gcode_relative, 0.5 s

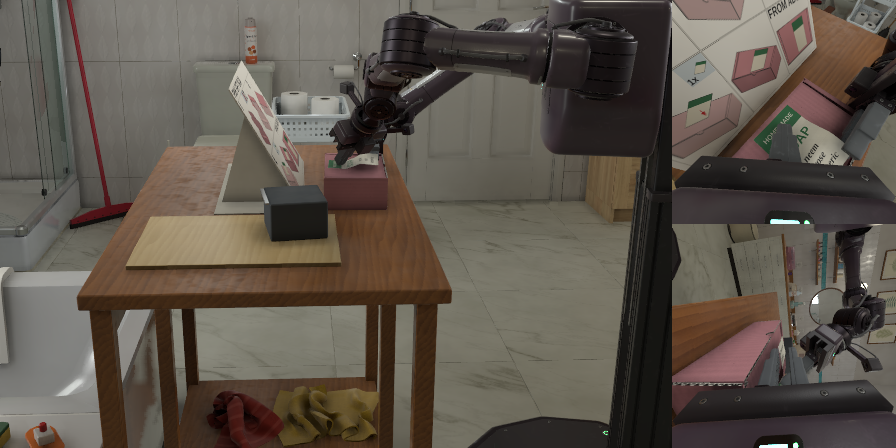R 485 -261 891, -15 98 -10, -1 10 99, 13. L 554 -209 887, 47 -48 -74, -72 -70 0, 0. Base. Camera 259 1616 1356, 16 -93 -32, -99 -17 0

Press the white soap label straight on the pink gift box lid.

T1 G91 G1 X-21.9 Y-15.9 Z6.5
T2 G91 G1 X-1.8 Y-0.1 Z0.6
